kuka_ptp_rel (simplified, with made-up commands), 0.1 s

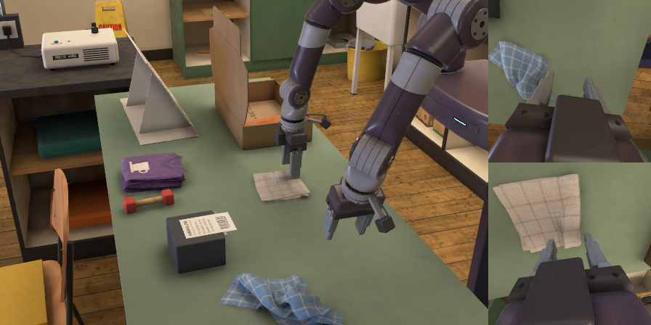R joints 4 44 39 80 -14 17 8, 446 -233 44, 0 -7 -100, 1 -100 7, 56. L joints 16 46 18 85 33 42 -132, 488 225 142, 0 -37 -93, -100 0 0, 59. Torso joints 812. Base. Camera 924 1137 815, -22 -86 -47, -97 25 -1

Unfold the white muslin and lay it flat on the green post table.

R: PTP_REL {A1 0.22, A2 -0.21, A3 -1.02, A4 -0.30, A5 0.88, A6 1.48, A7 -1.15}
